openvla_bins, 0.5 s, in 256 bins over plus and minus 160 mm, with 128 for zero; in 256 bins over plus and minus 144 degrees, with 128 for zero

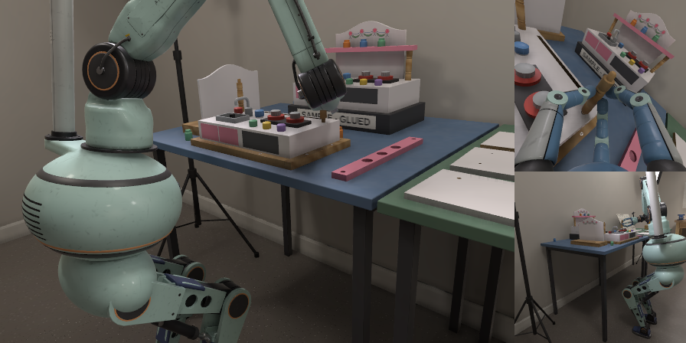R 168 -192 994, 18 -11 98, 98 2 -18, 15, tips 0 -16 146, 12 11 147, -10 10 147. Base. Camera 1060, -7 -94 -32

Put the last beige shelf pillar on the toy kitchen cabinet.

128 131 129 128 128 128 0 128 128 128 128 128 128 128 128 128 128 128 128
